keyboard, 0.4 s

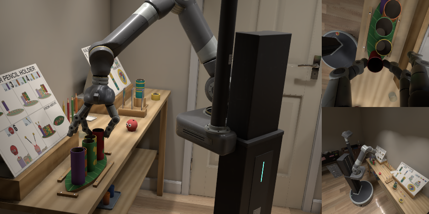R -210 492 1259, -2 99 -17, -100 -1 2, 37, tips 0 -32 176, 30 95 176, 0 29 178, -30 95 176. Base. Camera 612, 1 29 96, 100 -4 0

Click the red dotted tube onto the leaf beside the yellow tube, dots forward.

> f2 z4 thumb 0 -13 3 middle 0 18 5
